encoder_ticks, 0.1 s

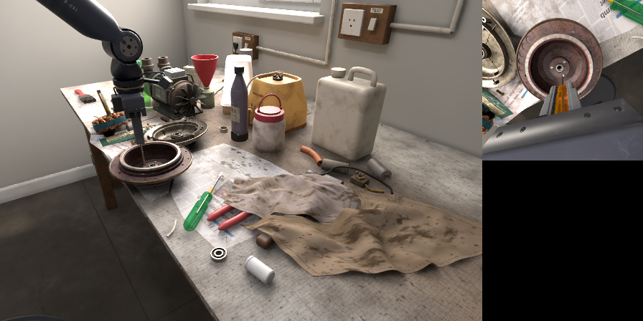R joints -4 54 81 0 45 -162, 552 33 124, 0 0 -100, -24 -97 0, 19. Torso joints 571. Base. Camera 348 -702 461, 50 71 -49, 82 -58 0
2005,2658,2973,2047,2560,202,19,571,0,0,2048

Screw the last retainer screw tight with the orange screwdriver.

2006,2662,2973,2047,2556,510,0,570,0,0,2048
